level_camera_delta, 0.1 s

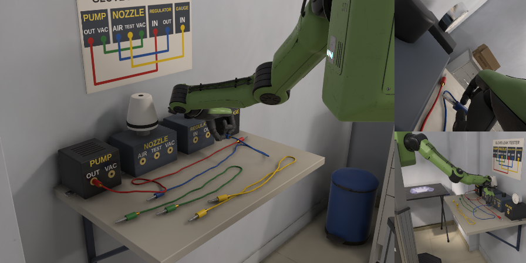R 93 515 1222, 39 92 -6, 70 -25 67, 2, tips 17 36 106, 18 62 108, 6 45 63, -10 43 56. Base. Camera 570, 0 37 93, 100 1 0

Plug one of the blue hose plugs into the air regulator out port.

R497504504502498503498t501511494i502489494m500500501r500500500 B500500500
